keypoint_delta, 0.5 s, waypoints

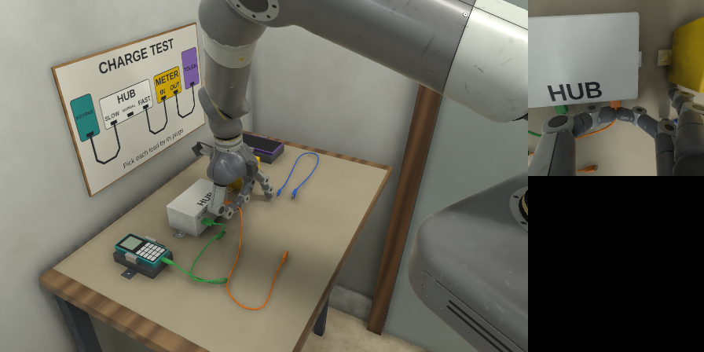R -69 569 742, 3 100 5, 58 -6 82, 0, tips 0 -11 157, 30 95 176, 0 8 159, -30 95 176. Base. Camera 591, 0 54 84, 100 0 0

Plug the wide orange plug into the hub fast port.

R499500500492501489507499511t500491501i500530481m500510501r500529482 B500500500
